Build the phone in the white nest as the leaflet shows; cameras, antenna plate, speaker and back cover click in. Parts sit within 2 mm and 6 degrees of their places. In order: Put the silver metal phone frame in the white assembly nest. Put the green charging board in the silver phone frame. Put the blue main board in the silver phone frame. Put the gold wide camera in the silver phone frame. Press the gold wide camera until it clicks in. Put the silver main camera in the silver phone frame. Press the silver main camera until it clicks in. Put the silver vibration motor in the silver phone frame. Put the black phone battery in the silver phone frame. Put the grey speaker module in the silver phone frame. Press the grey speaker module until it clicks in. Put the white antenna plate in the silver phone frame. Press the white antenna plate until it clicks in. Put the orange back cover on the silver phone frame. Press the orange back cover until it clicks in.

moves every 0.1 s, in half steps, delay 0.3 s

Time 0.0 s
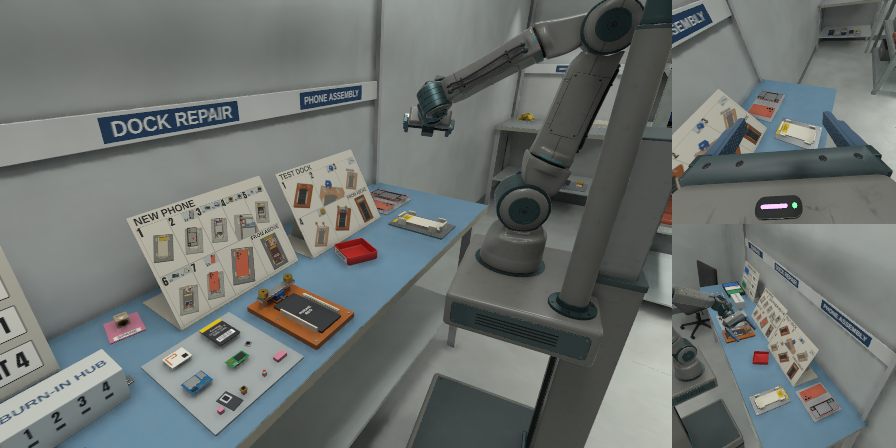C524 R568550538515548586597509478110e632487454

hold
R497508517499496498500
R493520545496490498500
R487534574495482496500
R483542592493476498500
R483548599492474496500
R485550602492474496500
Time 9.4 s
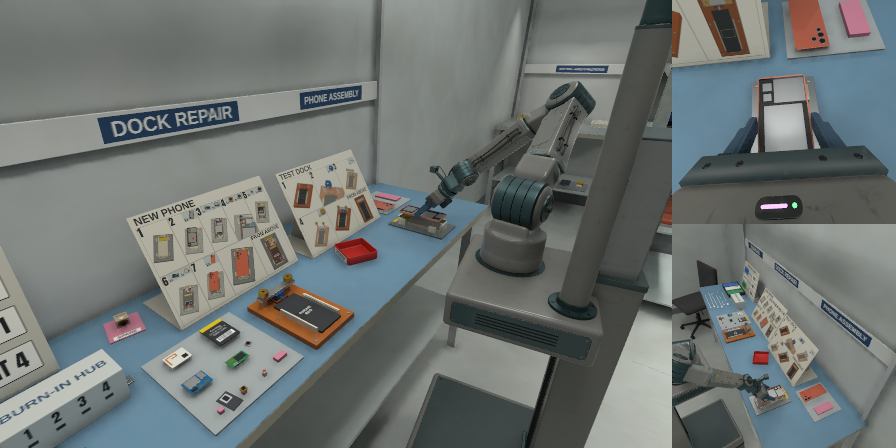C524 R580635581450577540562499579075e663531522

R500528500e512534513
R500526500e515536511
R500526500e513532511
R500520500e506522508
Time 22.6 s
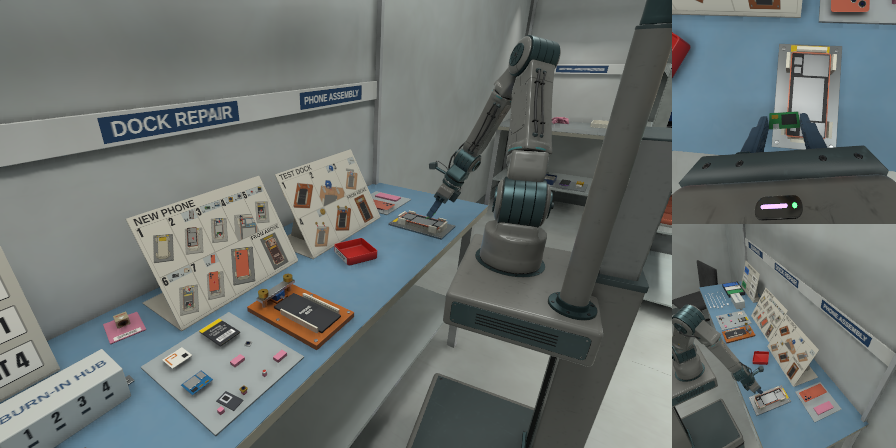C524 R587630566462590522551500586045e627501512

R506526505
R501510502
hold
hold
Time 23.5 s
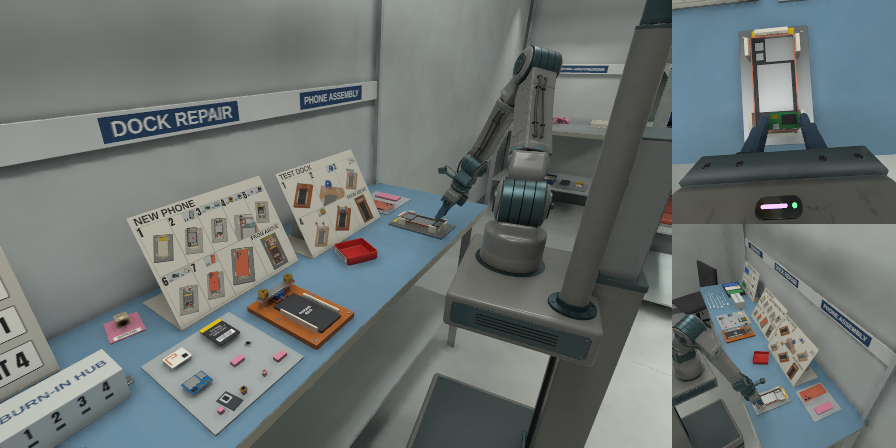C524 R596637573466590526560500580045e633507518

R502518496
R502520496
R502514499
R500508500
R498504501
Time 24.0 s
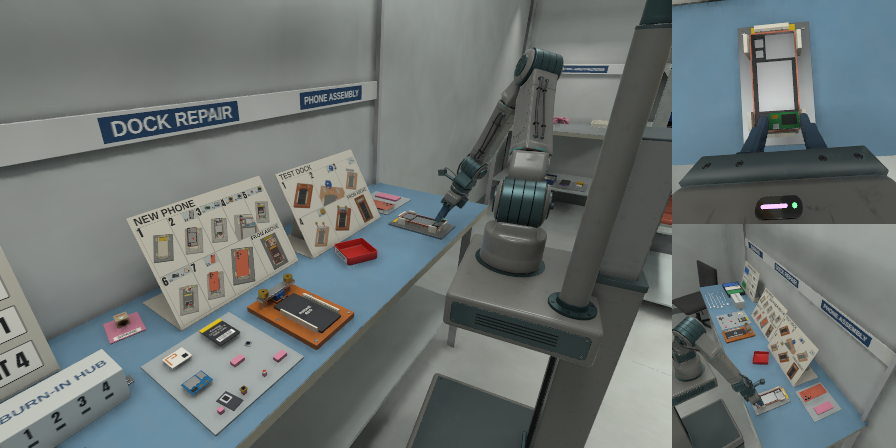C524 R596639572466590526560500580045e634509519

R498502501
hold
hold
hold
hold
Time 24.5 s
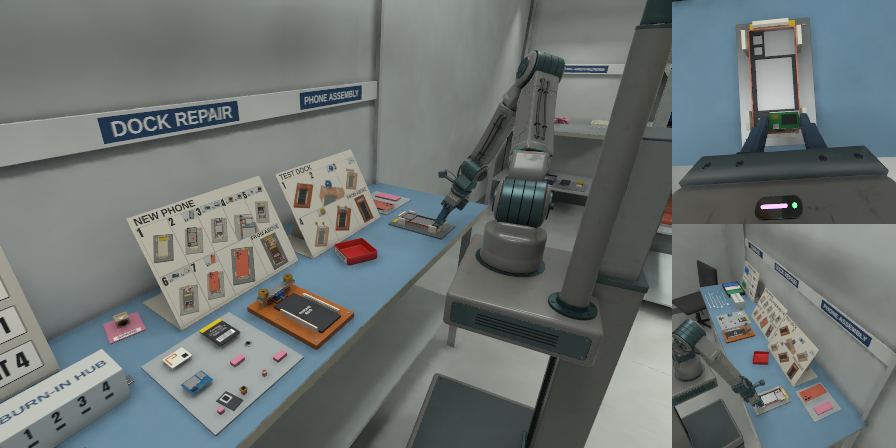C524 R596640572466590526560500580045e636510520

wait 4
R500500500500500500510
R500500500500500500506
hold
R501502502
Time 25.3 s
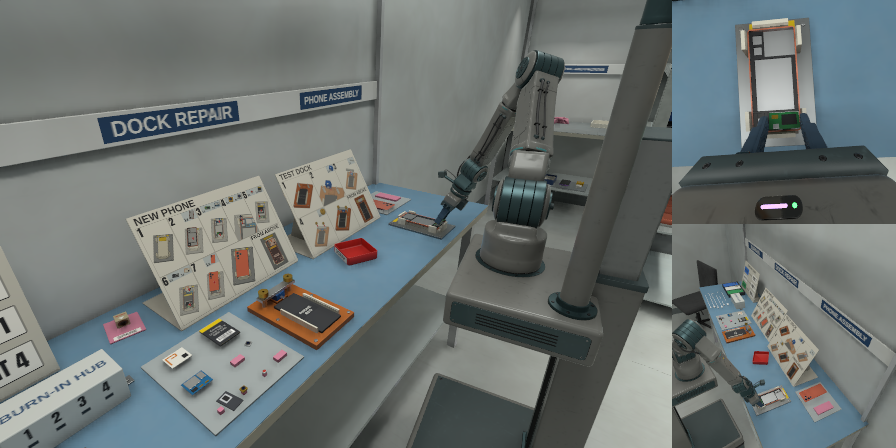C524 R596640573466590526560499580045e636510520

hold
hold
R500468500
R496436498
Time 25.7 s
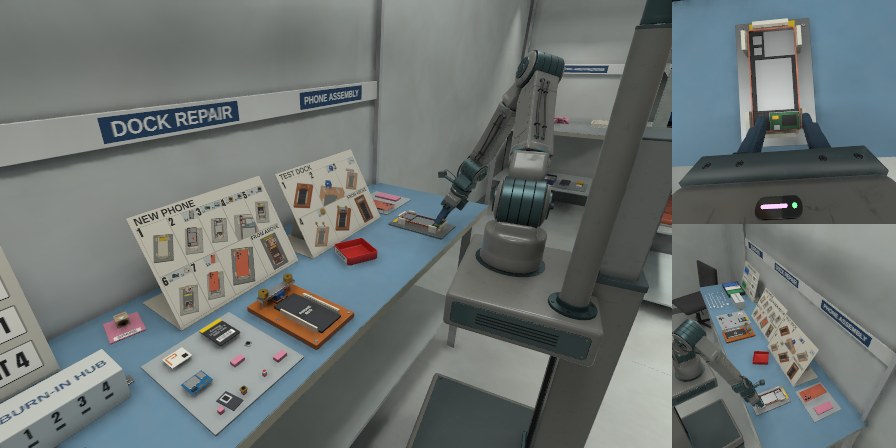C524 R596640573466590526560499580051e636510520

R475420489501496502500
R448432473500490503500e450452448
R423458462500484503500e462470465
R402484450501482502500
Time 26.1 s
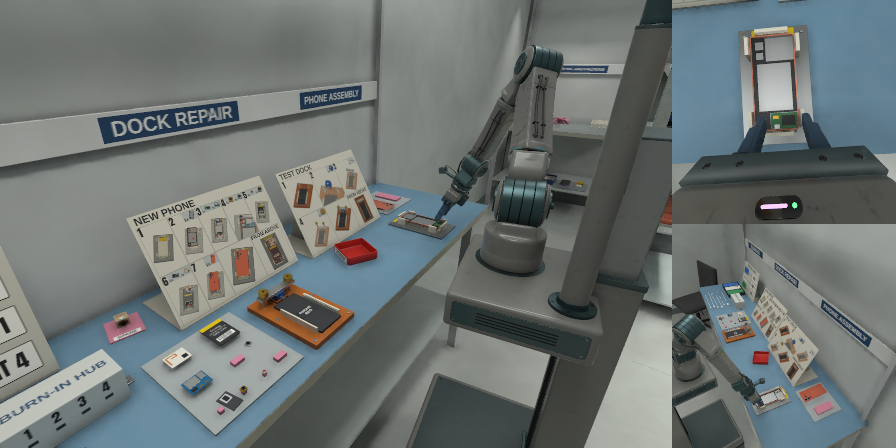C524 R596634573466590526560499580051e631505516

R391498446502480503500
R391500446502480503500
R393498444502480503500
R392500443502480503500
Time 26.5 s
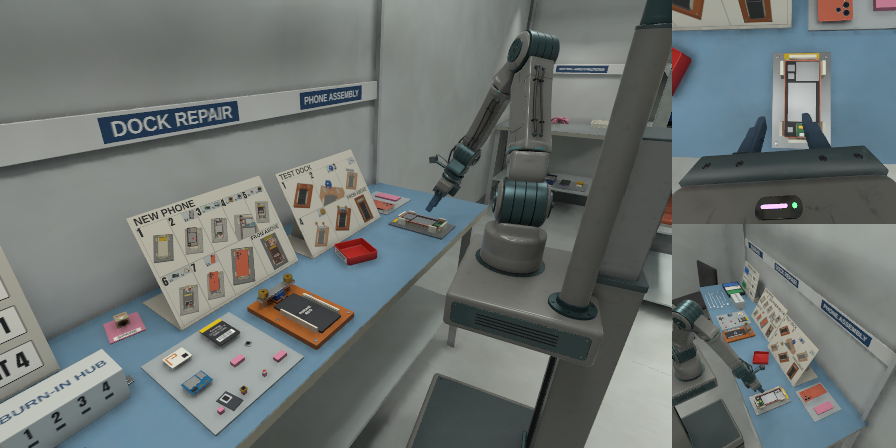C524 R582625565463590523552500585051e623498508

R393500442501478504500
R395500440501478504504
R395498438501480504500
R396498435501480504500
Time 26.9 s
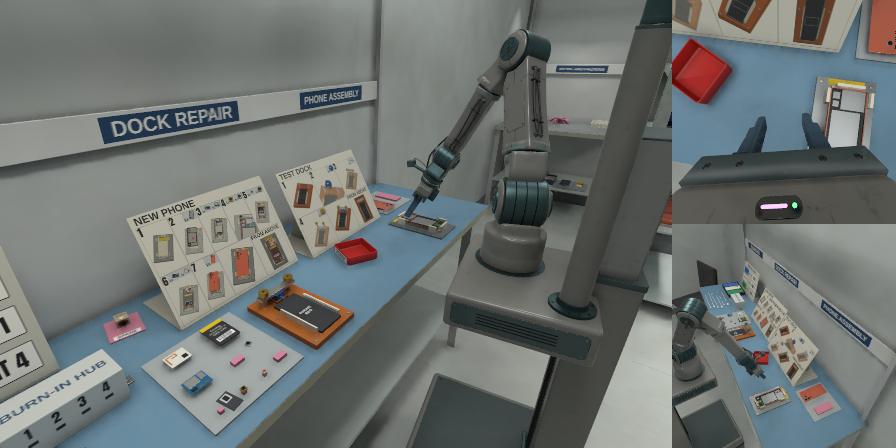C524 R560625554458589519540499592051e618499510

R397498434502478506500
R399500433502478506500
R402500433501478504500
R401498429501480504500
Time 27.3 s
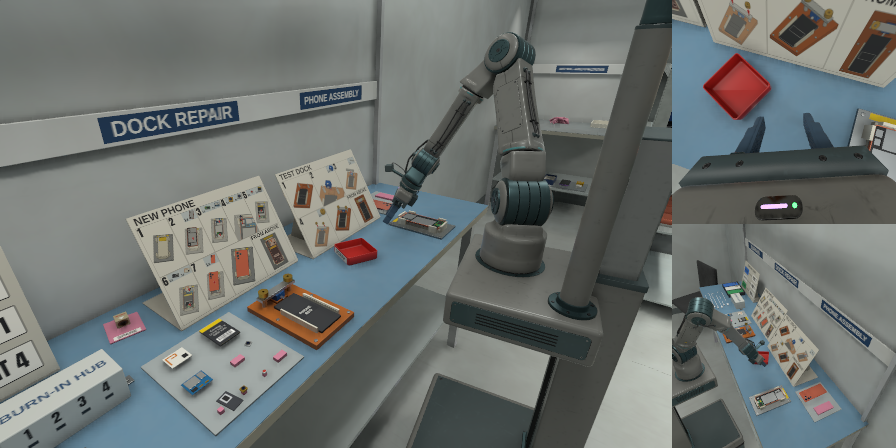C524 R538625542453587513526499596055e610500514

R403498425501480504500
R406498425501478504500
R408498424501478504500
R408500418499478506500
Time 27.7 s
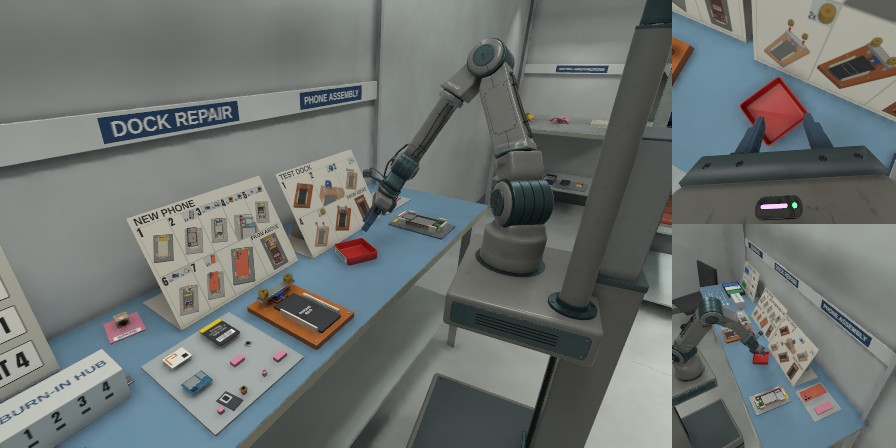C524 R518625528449586507512499599055e600504517

R413500415499478506500
R414498416501478504500
R416498412501478504500
R419498408498478504500
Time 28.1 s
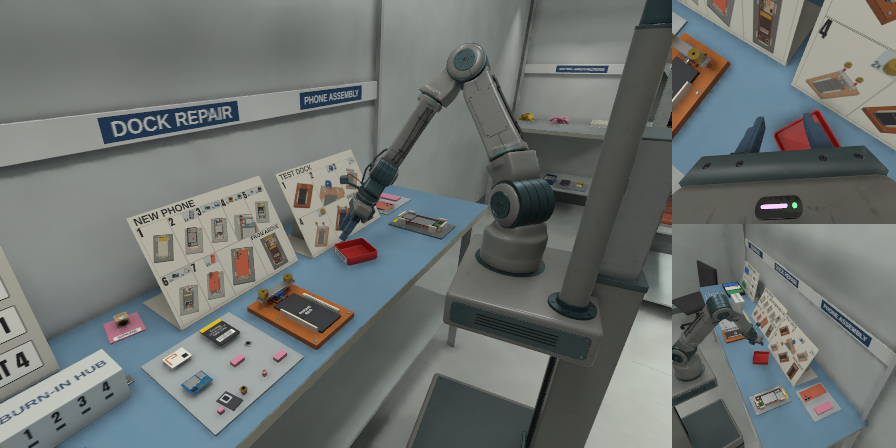C524 R499625512446584499497499600055e585507517

R423500408498478504500
R423498405499478506500
R428500401499478506500
R431498402498478504500
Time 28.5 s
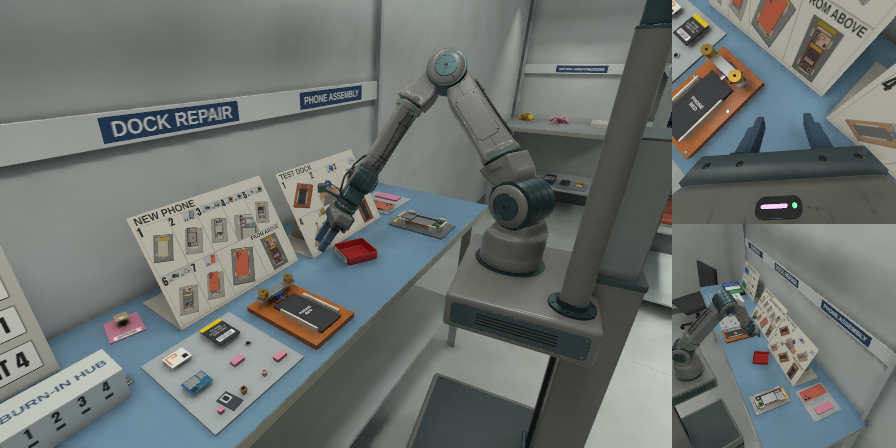C524 R482625494444583490481499598055e570509511

R433498401500478503500
R435498397500478503500
R439498396498478504500
R439498396498478504500
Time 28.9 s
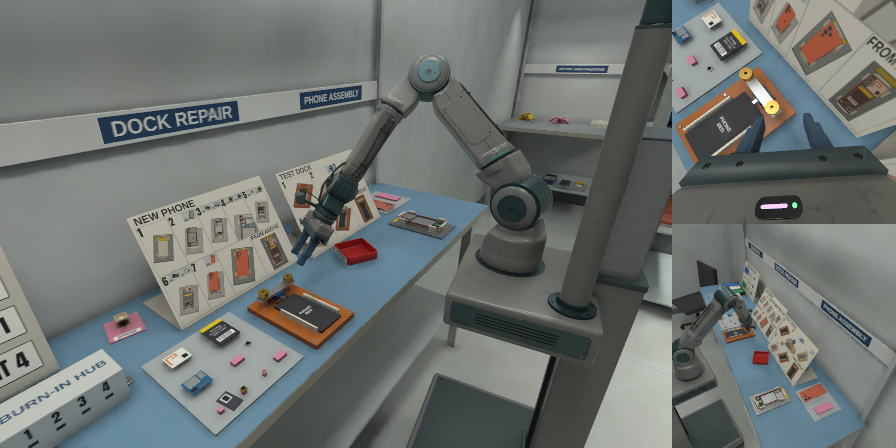C524 R467625474444581481466499594055e556511500

R442500394499478506500e454526437
R443500391499478506500e457528437
R447498393498478504500e459530436
R448498392497478502500e461530429
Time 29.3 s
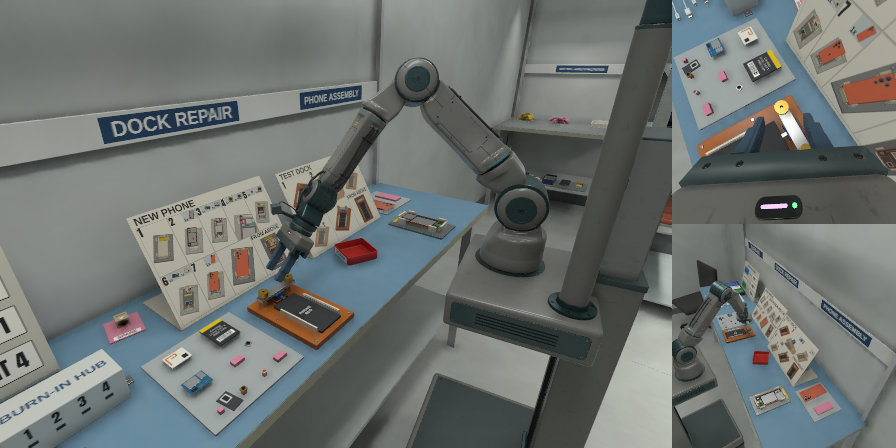C524 R455624453446579471452499588055e545513482

R450500388497478502500e465536431
R452498389496480505500e466540433
R453498388496480505500
R455498387496478505500
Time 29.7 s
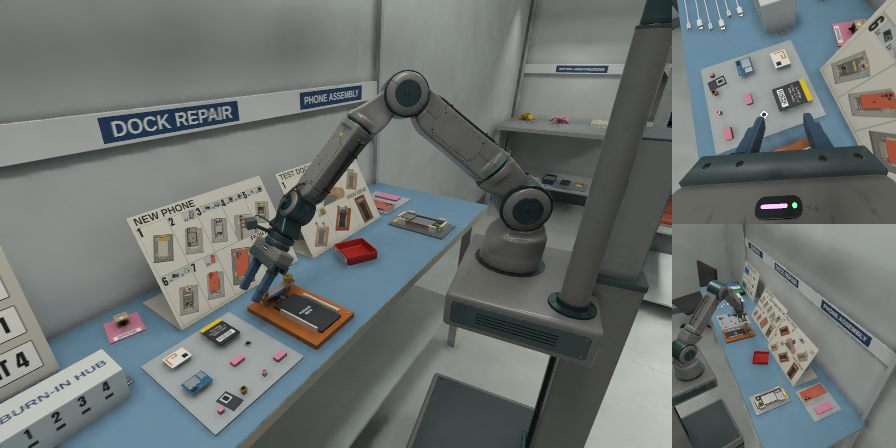C524 R444624431450578462439499579055e536519468

R456504389498478504500
R459514396497478502500
R470546425497486502500
R482574459
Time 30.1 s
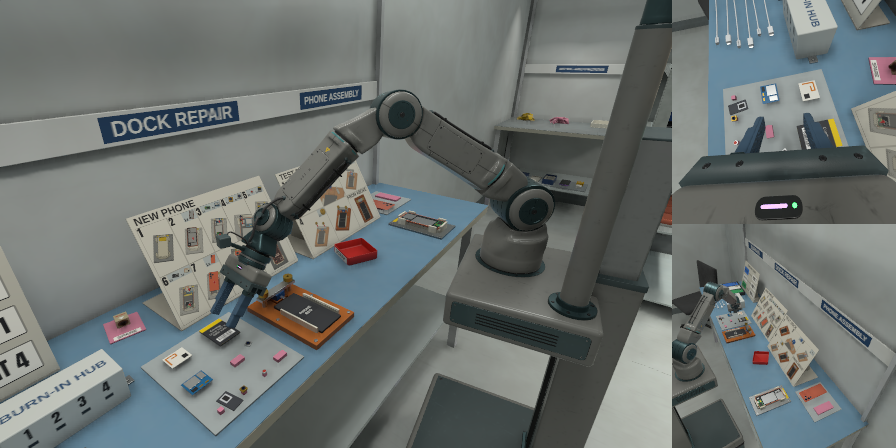C524 R435624411453576454429499571055e530528454

R493576488498498501500
R499556496
R500530503
R501512502
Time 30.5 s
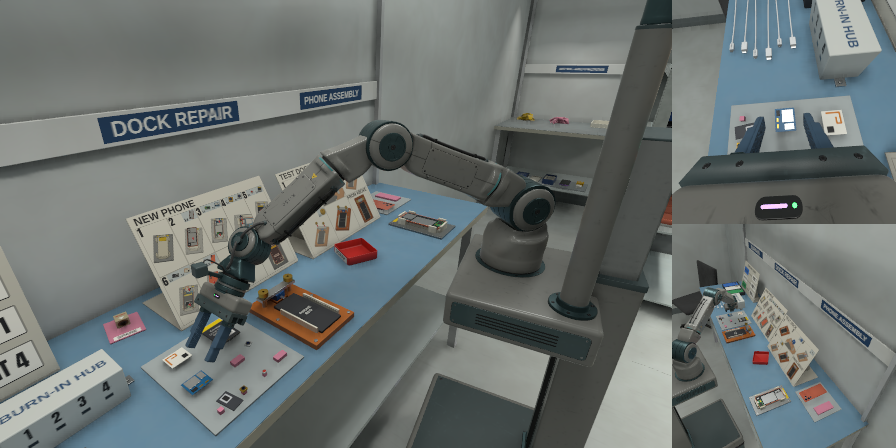C524 R428632392458574447421499561055e523542445

hold
hold
hold
hold
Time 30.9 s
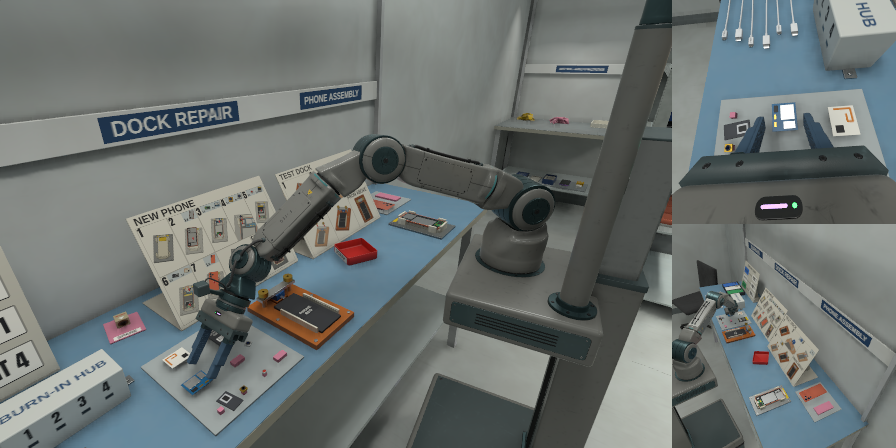C524 R427640392459574447420499560055e521547446

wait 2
R500510500
R500518500500502500500
R500522500
R500514500
R498508501
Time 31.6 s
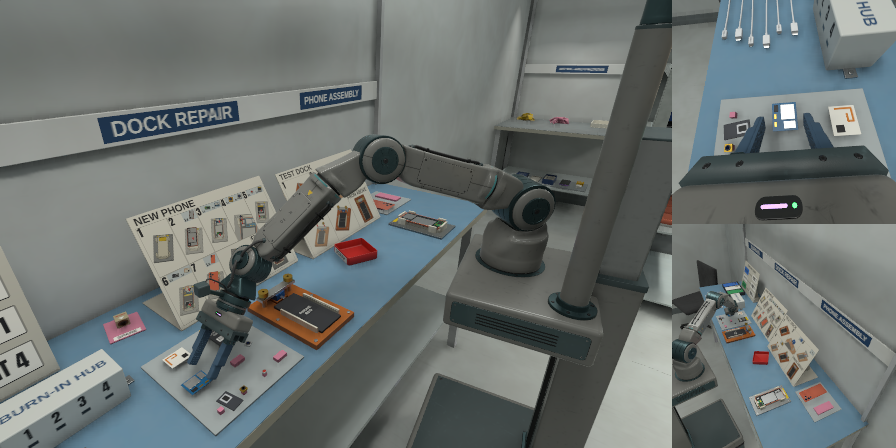C524 R428640392459574447420499561055e521548446

R498504501
hold
hold
R501500502501500502460
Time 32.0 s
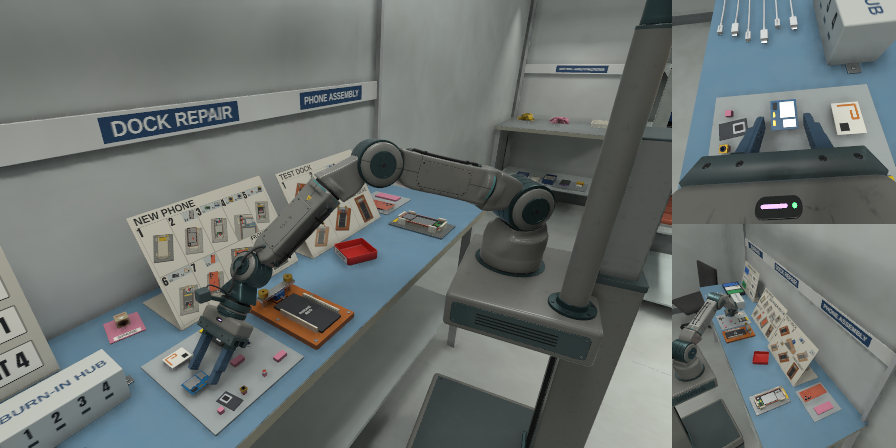C524 R427644392458574447421499561055e520550446

R501500502501500502460
R500498500500500500460
hold
R500500500
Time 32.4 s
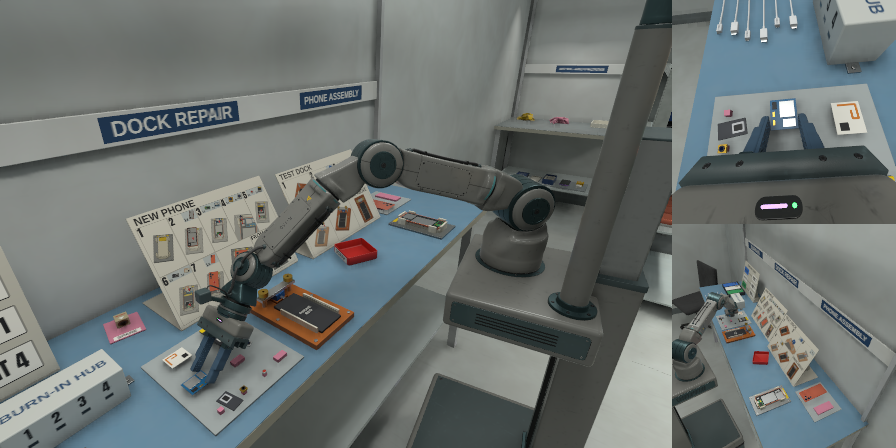C524 R427644392458574447421498561040e520550446

hold
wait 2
R500466500
R501432502
R505400506
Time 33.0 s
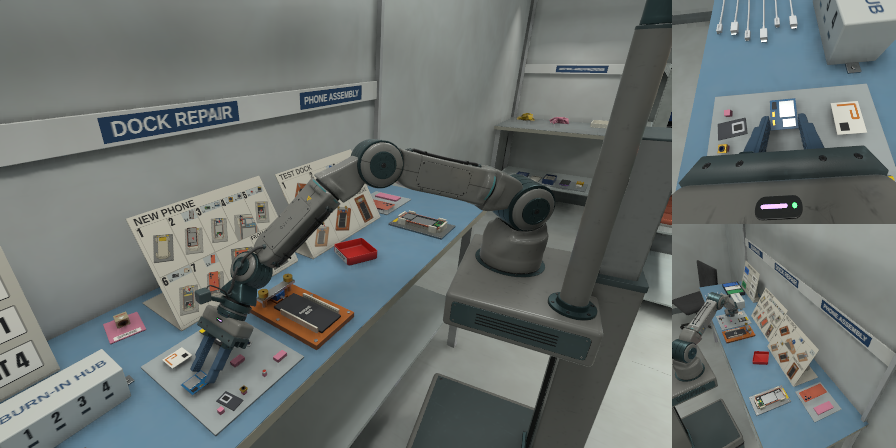C524 R427644392458574447421499561040e520550446

R513402515
R533430545502500499500e531426536
R555468576
R568494597503500498500
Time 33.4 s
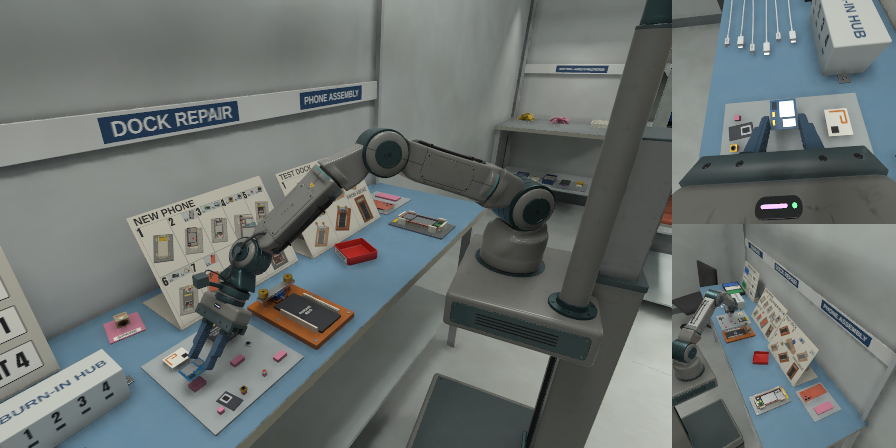C524 R428633392458574447421499561040e523542445

R572498599
R572500596502500496500
R572502599502500496500
R571502597
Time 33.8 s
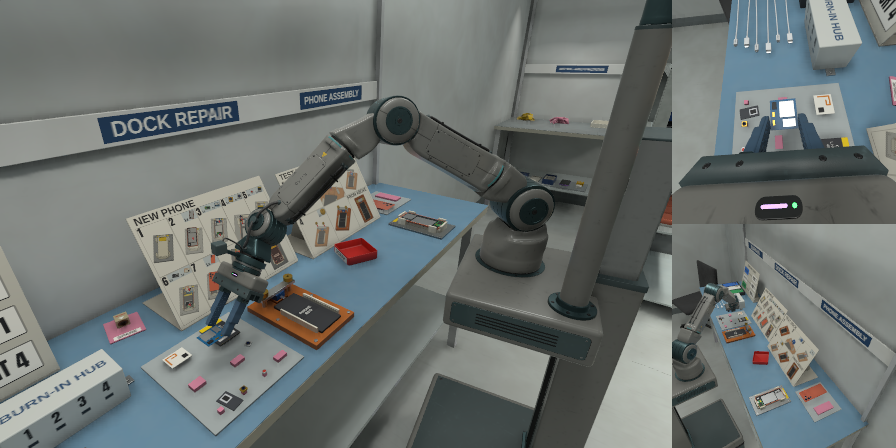C524 R437624405458575448421498562040e529528456

R571502597503498498500
R571500597
R571500597502500496500
R571502597
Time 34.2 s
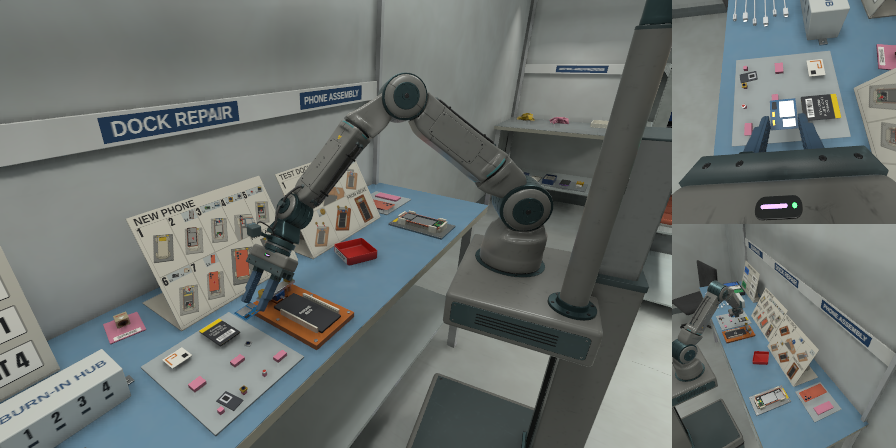C524 R451624425459576450421498562040e537519472

R571502597503500498500
R569502598e548478556
R569500595503500498500e549480551
R569500595e549482544
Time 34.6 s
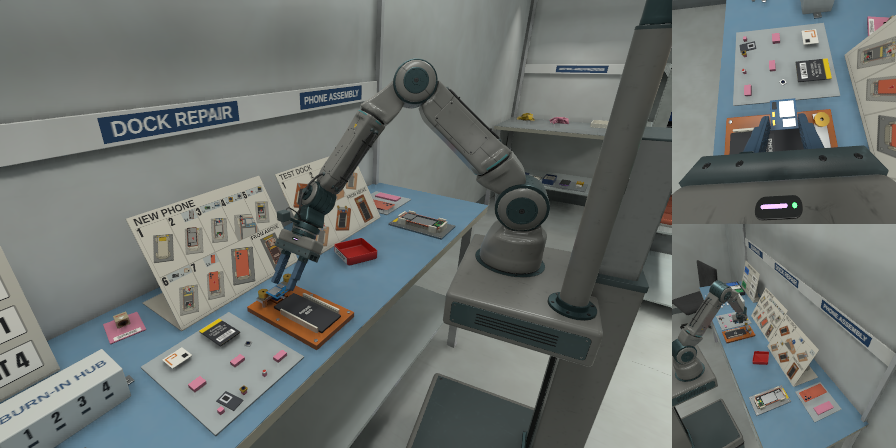C524 R465624444460578451421499562040e546513484

R569500595e547482535
R569500595502500496500e545484531
R569502598e544486530
R569502598503500498500
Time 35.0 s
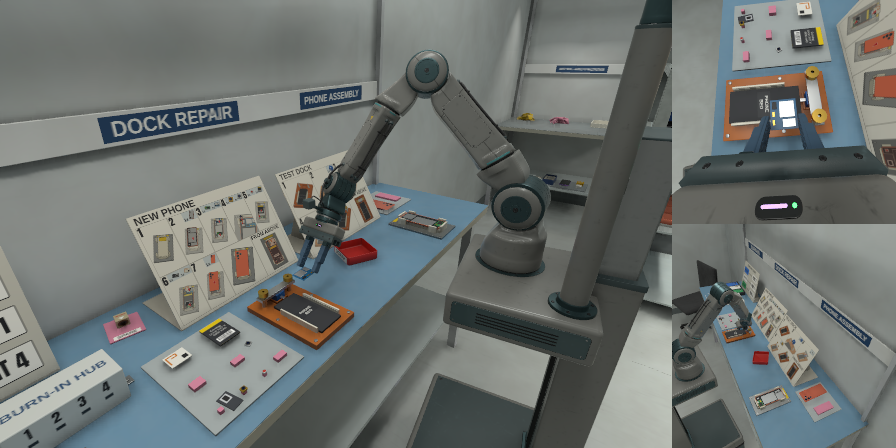C524 R479624464461579453421498562040e556509495

R569502595
R569500595503498498500
R569500595
R568500597502500496500
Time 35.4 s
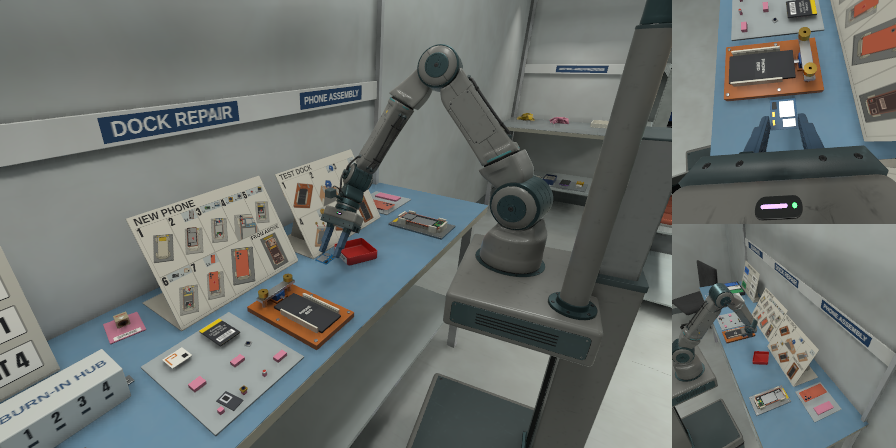C524 R493624484462580454422498562040e565506501

R569500595
R569500595503500498500
R569502595
R568502597503500498500
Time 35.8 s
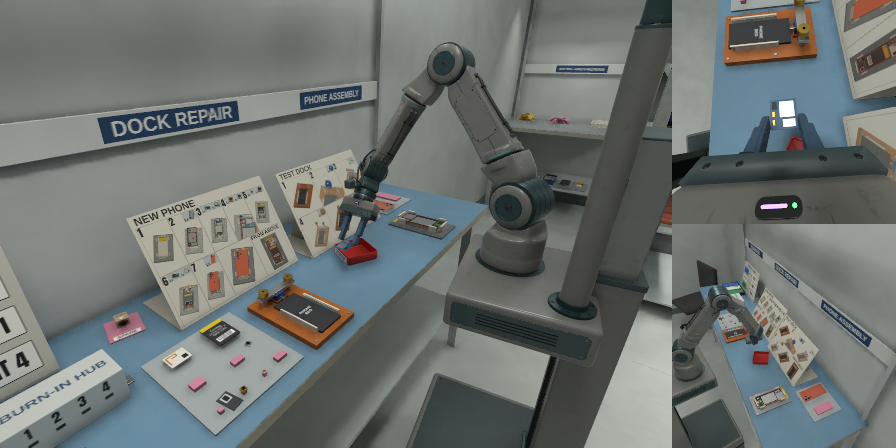C524 R507625503463582455421498561040e573504506

R569502598
R569500598503500498500
R569500595
R569500595503500498500
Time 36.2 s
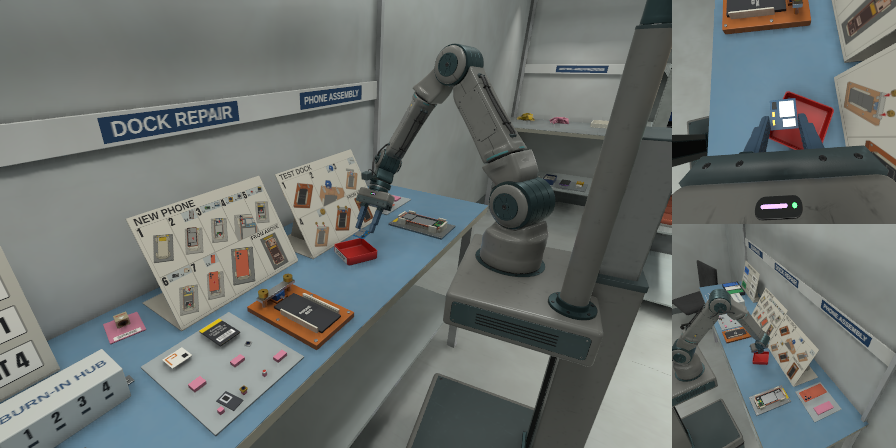C524 R521625522464583457421498562040e579505511

R569502595
R568502597503500498500
R568500597e529528540
R569500598503500498500e529530540
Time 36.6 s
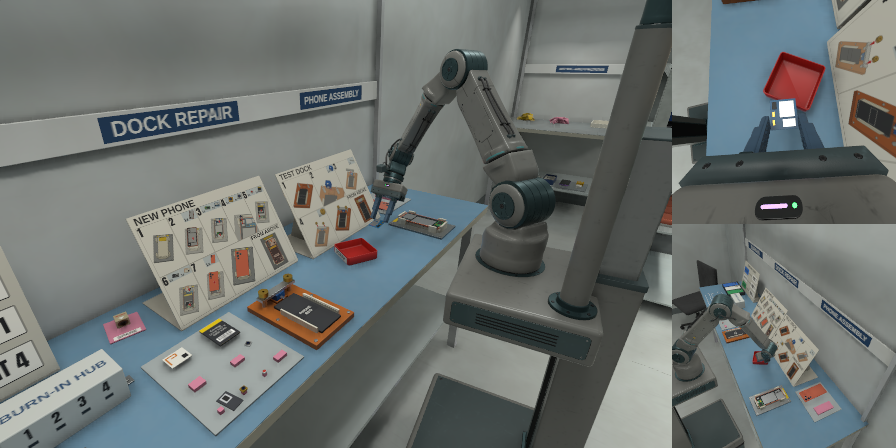C524 R535625542465584458421498562040e584508518

R571500597e528534542
R569502595503500498500e525538541
R569502595
R568500597503500498500
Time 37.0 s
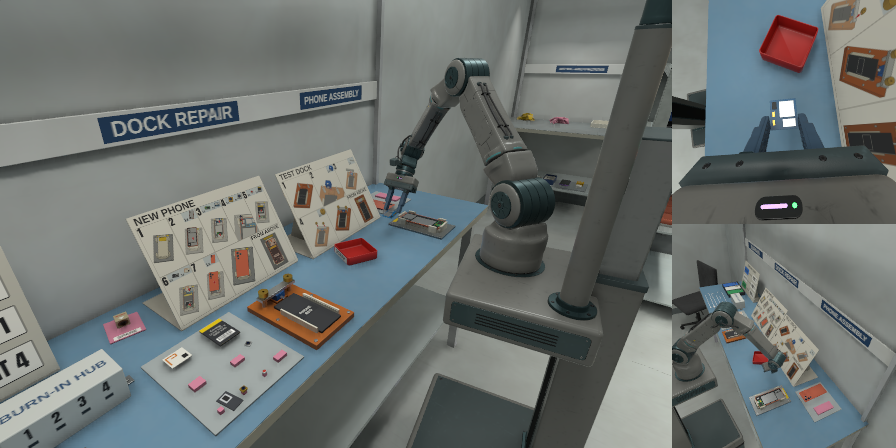C524 R548625559466585459421498561040e590513526

R568506594e515552544
R555530576502502499500e502560543
R540554555502502499500
R520562530502500499500
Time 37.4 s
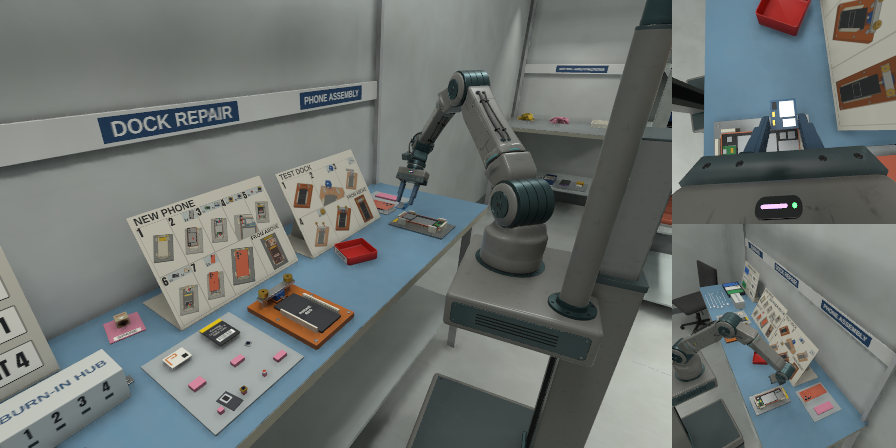C524 R564625581468586461421498561040e595522534

R507550512
R500530500
hold
hold
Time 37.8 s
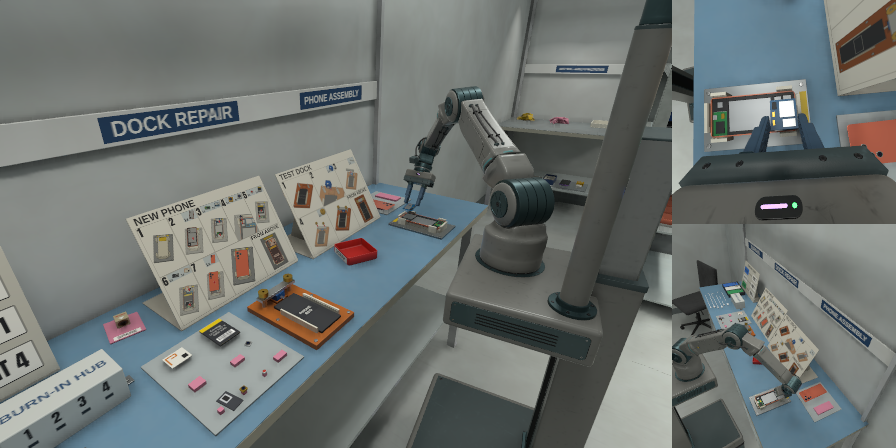C524 R572633593469587462421499562040e596534542

hold
hold
hold
hold
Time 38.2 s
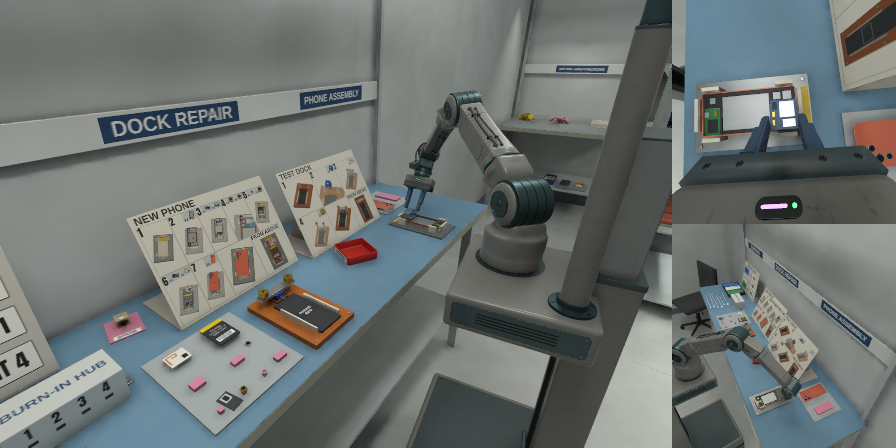C524 R572637593469587462421498562040e595536544

hold
R501510502
R501518502
R501520502
R498512501
R499508498
hold
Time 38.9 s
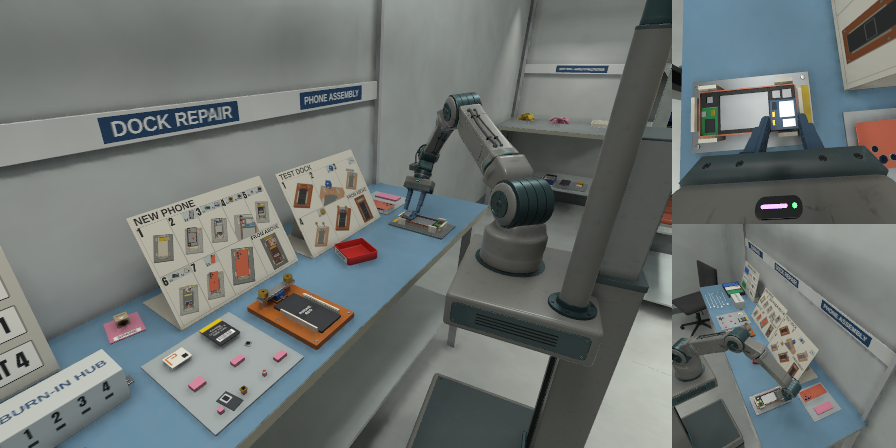C524 R573639593469587462421499562040e595537544

hold
R499500498
hold
hold
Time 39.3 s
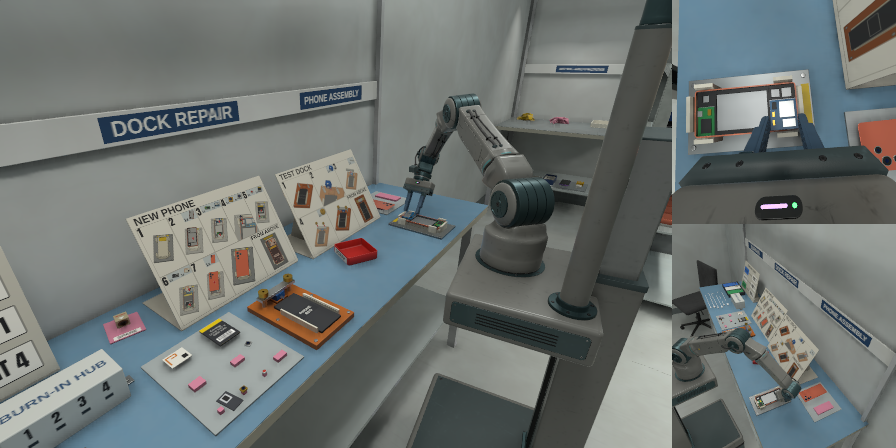C524 R572640593469587462421498562040e595538545

hold
hold
hold
R499500498499500498510
R499500498499500498506
R500500500500500500500
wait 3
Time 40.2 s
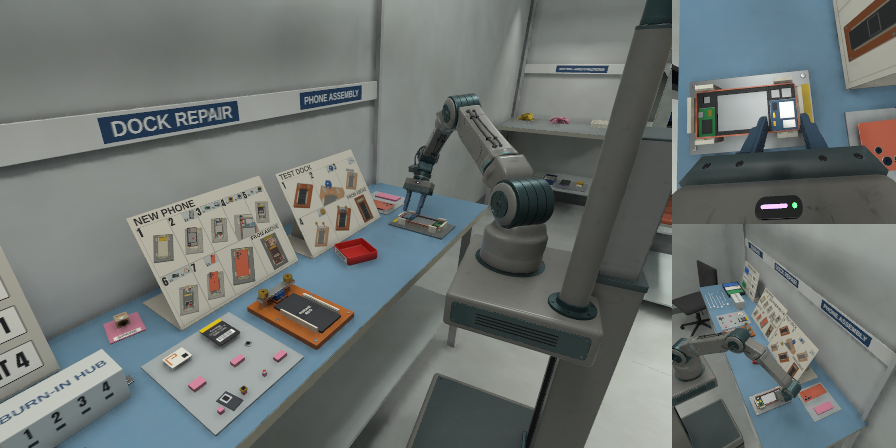C524 R572640593469587462421499562046e595538545

R499468498
R493438490
R476436460503500498500
R455462424
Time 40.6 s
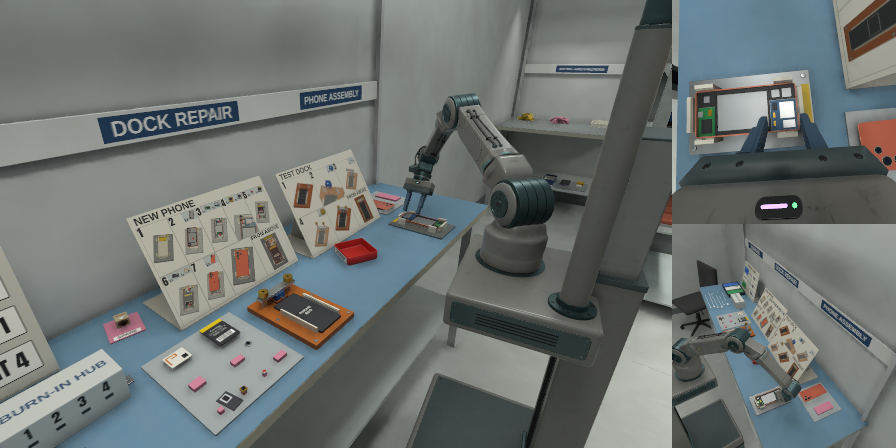C524 R572640593469587462421499562046e595538545

R441486402503500498500
R439496399505500496500
R440498397504500495500
R439498396504498495500
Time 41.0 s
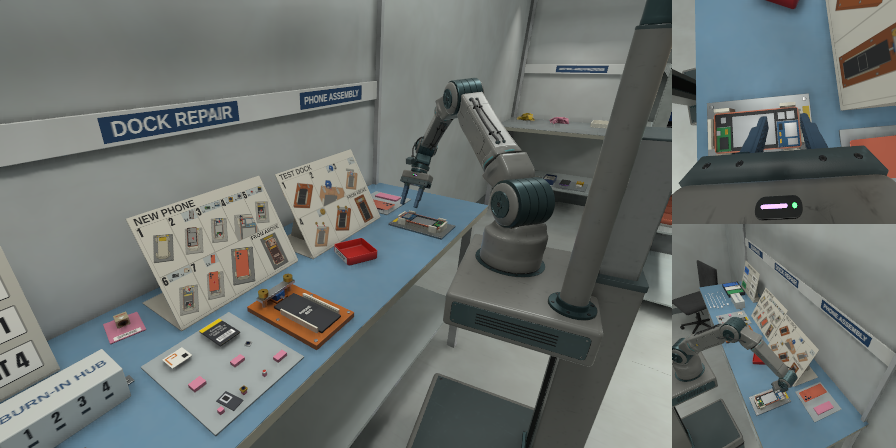C524 R566630583470588463421499562046e593526537

R439500396503498498500
R439500396503500498500
R439500396
R439500396502500499480e483468453
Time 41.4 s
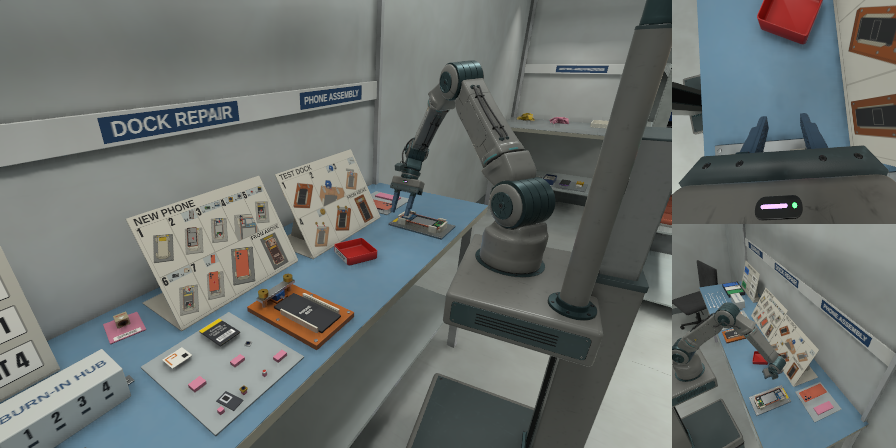C524 R554630563472590466421499561046e586514526

R439500396502500499500
R440498398
R439498396502500499500
R439500396
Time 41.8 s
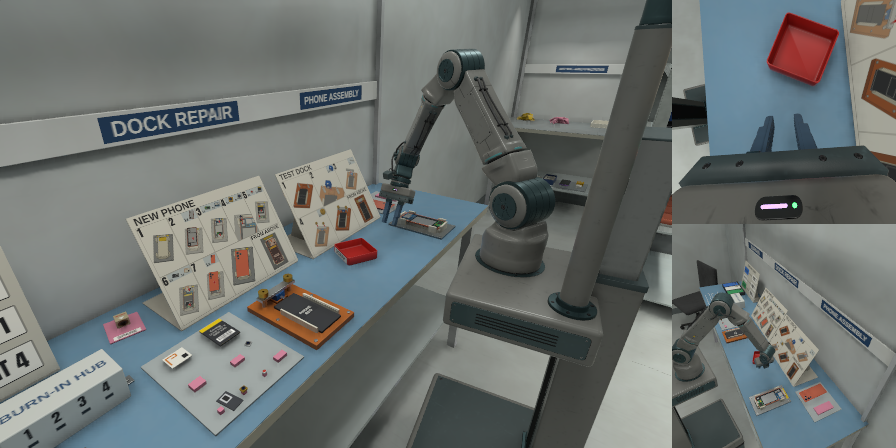C524 R541630542473591468421498562026e581507515

R439500396
R439498396497500502500
R439498396
R442500396497500502500
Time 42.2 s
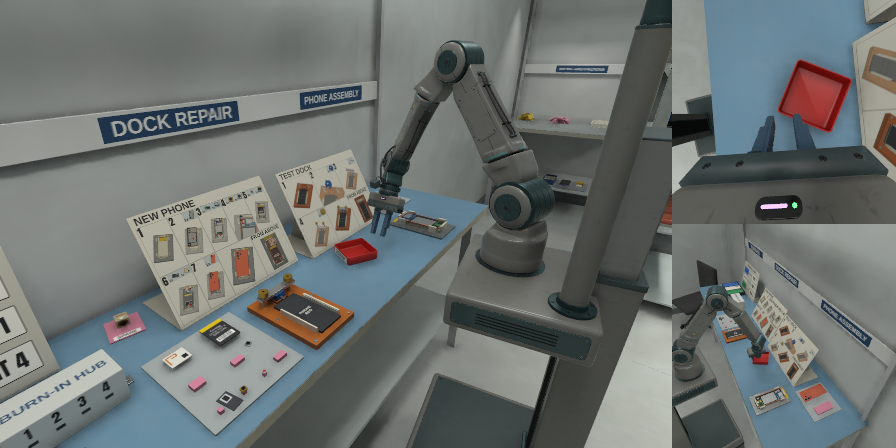C524 R529630521473591469421498562026e577502506

R439500396497500502500
R439500396497500502500
R438498394495500504500
R440498393494500505500
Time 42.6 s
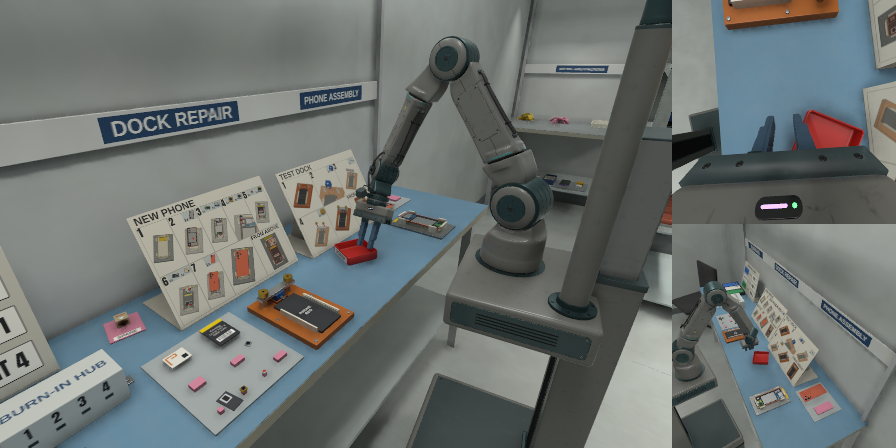C524 R517630499472590467421499562026e572501498

R438498394492500506500
R438498394490500507500
R438498394491500509500
R438498394493500507500
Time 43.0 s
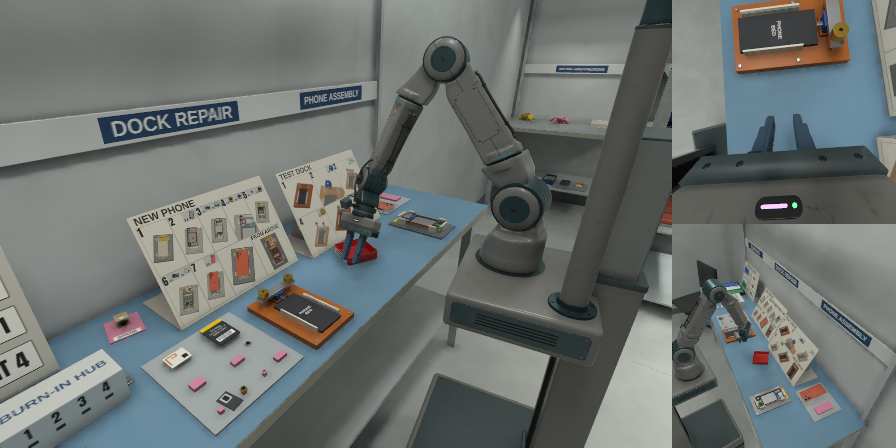C524 R504630478470588464422499562026e565501493

R438498394491500509500
R435498394489500508500
R438498394487500509500e456544522
R438498394488500511500
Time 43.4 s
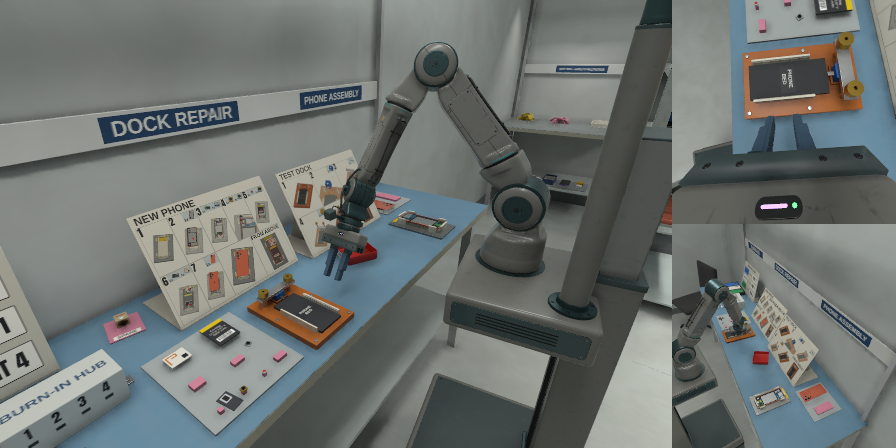C524 R492630456466585459422499562026e558505490

R436498395488500511500
R436498395487500509500
R436498391485500511500
R435496394485500513500
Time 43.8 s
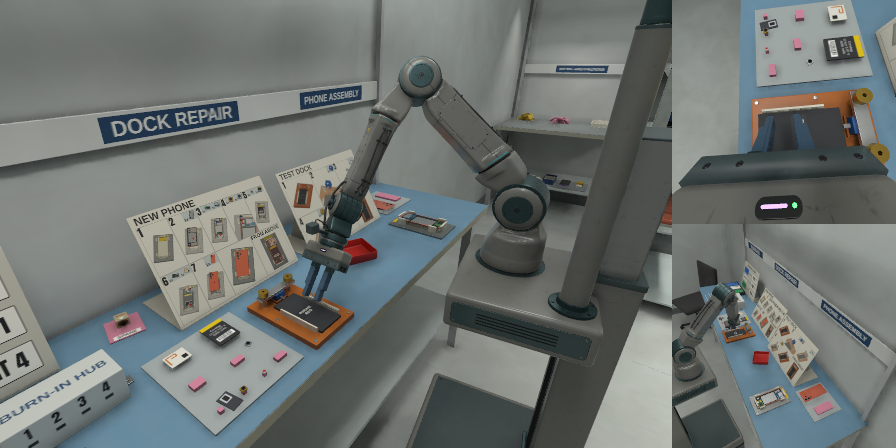C524 R480630435461579452422499562026e549513492

R431494399483502515500
R432494396485500513500
R434498392485500513500
R436502395485500513500
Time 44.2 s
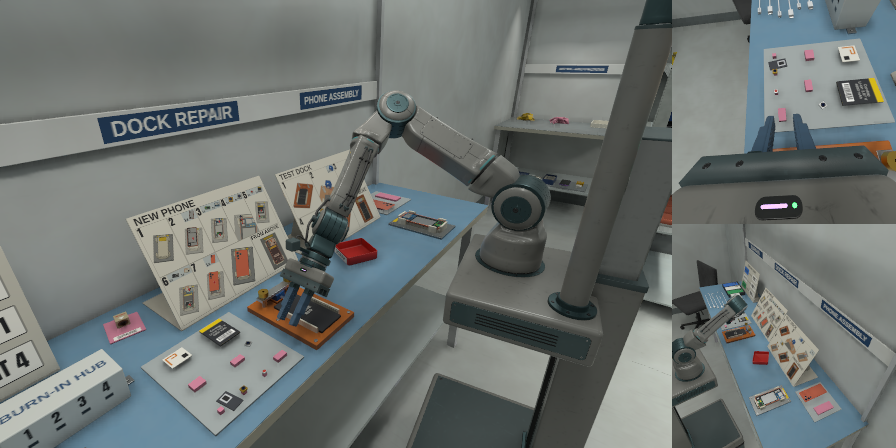C524 R467630413456571445421499562026e537533501

R445522411485502511500
R457542430490500510500
R475554462495500506500
R488550487
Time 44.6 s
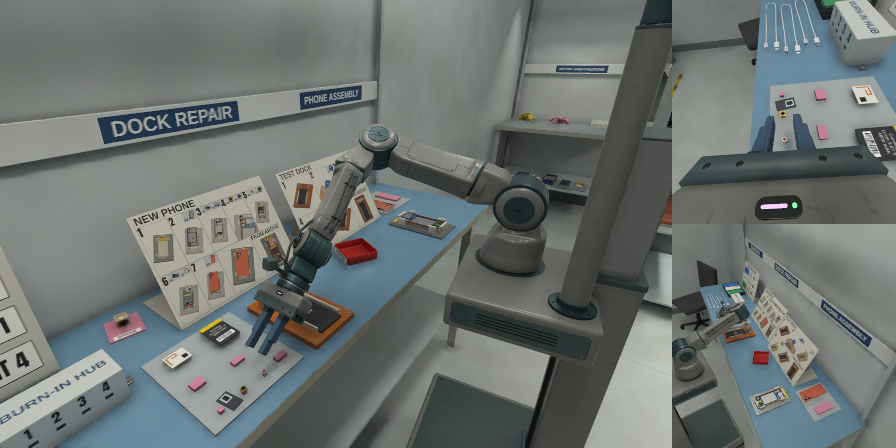C524 R454630392451561438422499562026e526553497

R498530501
hold
R500500503
hold
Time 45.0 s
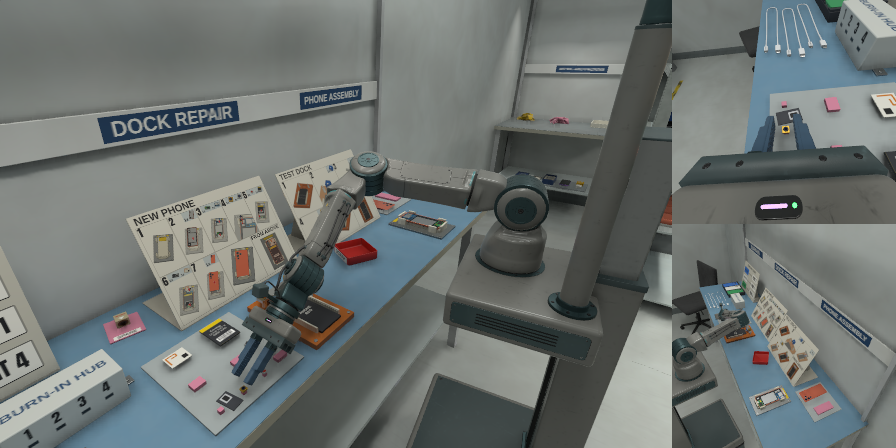C524 R450639384449558436422499562026e520570492

hold
hold
R500500500
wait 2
R500508500498502501500
R500516500
R500520500500502500500
